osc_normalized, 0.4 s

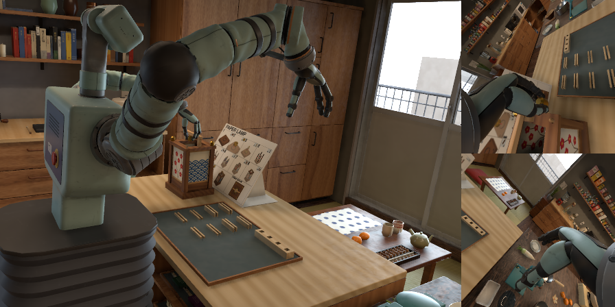R 379 -407 525, 0 0 -100, 100 0 0, 81, tips 13 -10 103, 18 89 104, 3 89 105. L 492 364 273, -1 1 -100, -71 71 1, 11, tips 12 -28 105, 19 -53 106, 3 -52 105. Base. Camera -251 -1069 664, 53 80 -27, 84 -53 8

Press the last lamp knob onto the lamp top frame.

[0.000, 0.003, 0.000, 0.000, 0.000, 0.000, -1.00, 0.000, 0.000, 0.000, 0.000, 0.000, 0.000, 0.000, 0.000, 0.000, 0.007, 0.141, -0.113, -0.007, 0.003, 0.064, 1.00, 0.000, 0.000, 0.000, 0.000, 0.000, 0.000, 0.000, 0.000, 0.000, 0.000, 0.000, 0.000]
